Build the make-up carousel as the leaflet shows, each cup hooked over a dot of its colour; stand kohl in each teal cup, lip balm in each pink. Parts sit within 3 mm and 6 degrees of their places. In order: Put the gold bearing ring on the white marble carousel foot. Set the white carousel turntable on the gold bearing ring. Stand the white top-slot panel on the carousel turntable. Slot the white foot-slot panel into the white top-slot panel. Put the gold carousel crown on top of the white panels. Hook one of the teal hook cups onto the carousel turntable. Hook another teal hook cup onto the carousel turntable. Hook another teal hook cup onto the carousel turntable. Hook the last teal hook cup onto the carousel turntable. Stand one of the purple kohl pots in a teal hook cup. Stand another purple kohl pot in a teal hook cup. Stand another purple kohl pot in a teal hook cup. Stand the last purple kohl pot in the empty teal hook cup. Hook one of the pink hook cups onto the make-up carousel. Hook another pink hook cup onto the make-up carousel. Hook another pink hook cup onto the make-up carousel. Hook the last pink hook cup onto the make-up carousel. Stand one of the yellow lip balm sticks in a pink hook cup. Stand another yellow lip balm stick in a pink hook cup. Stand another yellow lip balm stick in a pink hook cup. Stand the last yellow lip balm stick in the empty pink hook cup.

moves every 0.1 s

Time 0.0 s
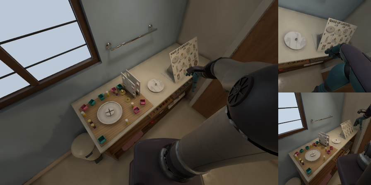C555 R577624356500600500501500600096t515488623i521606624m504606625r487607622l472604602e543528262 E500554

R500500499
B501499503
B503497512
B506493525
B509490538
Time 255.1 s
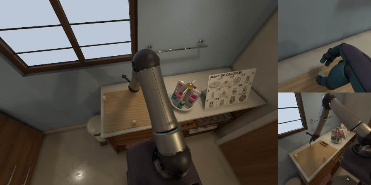C553 R487686409458586528556501583032t515523625i523571626m506570626r490540566l479539560e510565331 E489552

hold
R501500499
hold
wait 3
R503499500
hold
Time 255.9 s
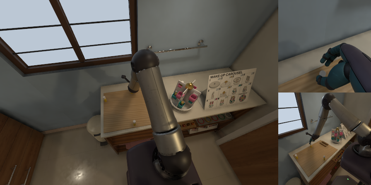C553 R486687409458586528556500583032t515523625i523571626m506570626r490540566l479539560e509566331 E489552

hold
hold
hold
R502510499t500504499i500497499m500498499
R503520499t500509498i500495499m500496499r500500498l500500498
R503528499t500503500i500498500m500499500r499500500l500499500
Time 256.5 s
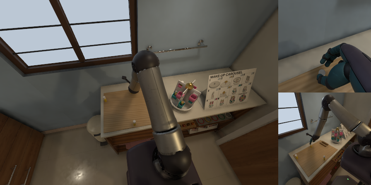C553 R487690409459587528556500583023t515529624i523567625m506568625r490540565l479539559e509568333 E489552

R503528499t500504500i500498500m500498500r500500498l500500499
R501520499500501500500t500506500i500491500m500491500r500500501l500500501
Rt500501500i500498500m500499500
R501503499t500505499i500497499m500497499r500501499l500500499
R502501499500500500500t500506498i500499499m500499499r500500497l501500497
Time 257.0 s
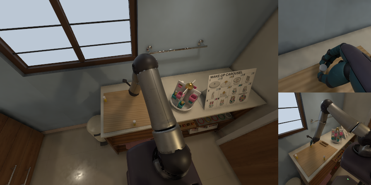C553 R487696409459587528557500582017t515531624i523563625m506564625r490540565l479539559e509573336 E489552

Ri500497499m500497499
Rr500500497l501501497
R501499499i499497499m500497499r500500497
Rl500500498
Rr500500497l500500498
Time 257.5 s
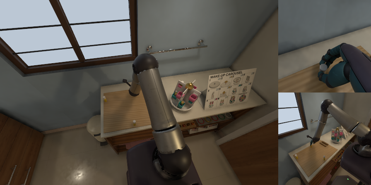C553 R487697409459587528557500582014t515533623i523562625m506563625r490540561l479540555e510574337 E489552

Ri500497500r500501498
R503496496501501500500
R508491491502504501500t500504499r500501499l500501499
R517485482504509502500
R529479472506515503500
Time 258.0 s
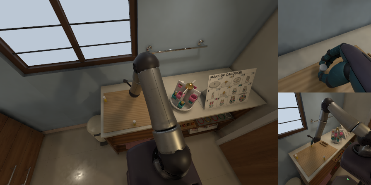C553 R489695407459586531560499580014t515533623i524562625m506563624r490541558l478541553e510572335 E489552

R541473463507522502500r499501499
R551468456506528500500
R559464454504534498500e498466471
R564461455501538496500e500465468
R566461457498539496500
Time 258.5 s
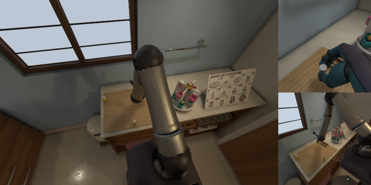C553 R511680391478583552588493547014t515533623i524562625m506563624r490542558l478541553e511559326 E489552

R568461459495539496500
R569462460493538497500
R569463460493537498500
R569464459492535499500
R569464458492533501500
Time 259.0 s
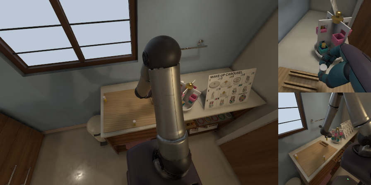C553 R540666375507587548600492499014t515533623i524562625m506563624r490542558l478541553e518546314 E489552

R570464458492531502500
R570464458493529503500
R572466461494528503500
R575468466495527503500
R578473477498527503500
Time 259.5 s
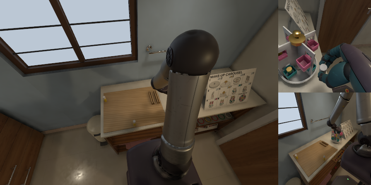C553 R565653360520591536593494465014t515533623i524562625m506563624r490542558l478541553e531536300 E489552

R581479491501526501500
R577487506504523498500
R568496519505519495500
R554502525506514494500
R538505525505509494500
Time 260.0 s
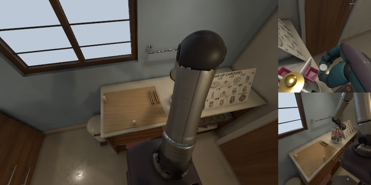C553 R596649363533589532577494437014t515533623i524562625m506563624r490542558l478541553e538539305 E489552

R525504519504505496500
R512502511
hold
Rt501504500i499497499
hold
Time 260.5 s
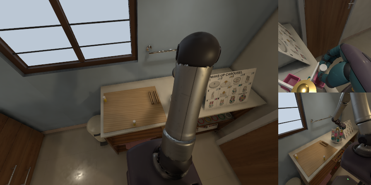C553 R601650367536587533575494434015t515533624i523562625m506563624r490542558l478541553e539542311 E489552

hold
R500500499t501506498i500497499
hold
hold
R499500499
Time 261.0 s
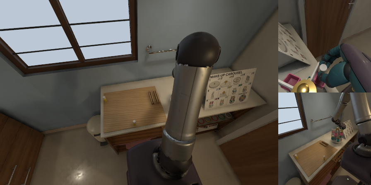C553 R601650367536587533575494434014t516533624i524562625m506563624r490542558l478541553e539543311 E489552

hold
hold
R500505498502500501500
R501510497503500503500
R501515497
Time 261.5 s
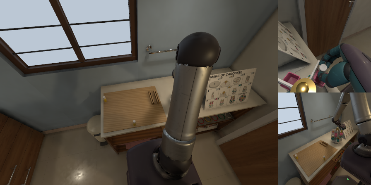C553 R600651367535587535575496434014t516533624i524562625m506563624r490542558l478541553e540543311 E489552

R501516498
R500518499
R500518499
R500517499
R500515498
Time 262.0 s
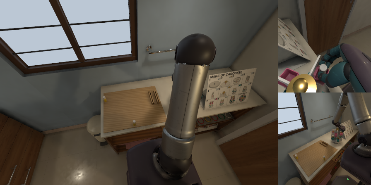C553 R600659367534587536575498434014t516533624i524562625m506563624r490542558l478541553e540546316 E489552

R500510498
hold
R500502499
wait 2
Rt500503500i500498500m500498500
R500500499500498500500t499500500i500499500m500499500
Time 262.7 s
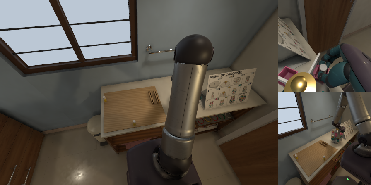C553 R600661367534587536575498434014t516533624i524562625m506563625r490542558l478541553e540547317 E489552

Rt500498500i500502500m500502500
Rt500496500i500504500m500505500
Rt500493500i500507500m500507500r500500502l500500502
Rm500504500r500500503l500500503
Rr500499504l500500503
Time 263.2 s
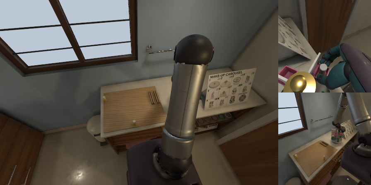C553 R600661367533587536577498436025t515527624i524567625m506568625r490542559l478541554e540547317 E489552

Rr500500504l500500503
R500495499r500500502
R500488499r500500502
R495481493498497502500r500500502l500500501
R485478483494491506500
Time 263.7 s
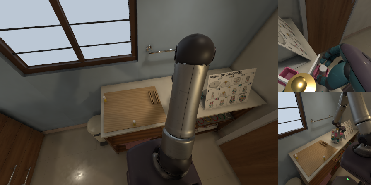C553 R600658366533587536577498436029t515525624i524569625m506569625r490541564l478541557e540545315 E489552

R471480472489482508500t500498500i500501500m500501500r500500502
R456487464484473509500r500499501l501499501
R443498460480466506500
R434508460479462503500r500499501
R428517462479459498500
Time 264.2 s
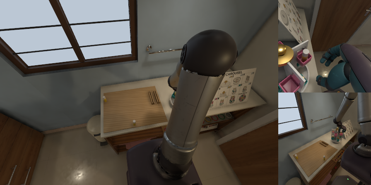C553 R582655354513596524594495467032t515523624i524570625m506570625r490541566l478540559e538536298 E489552

R425523464480458495500l500499501
R422526467481458493500
R420528470481459492500
R419528474481459491500
R418529478481459490500l501500500
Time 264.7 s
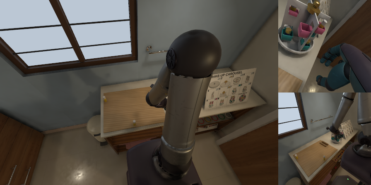C553 R551665340515599505595485527032t515523624i524570625m506570625r490540566l478539560e529536299 E489552

R416529482481459489500
R415530486480460487500
R414530489481460486500e442534532
R415531490483461484500
R419530491488462484500
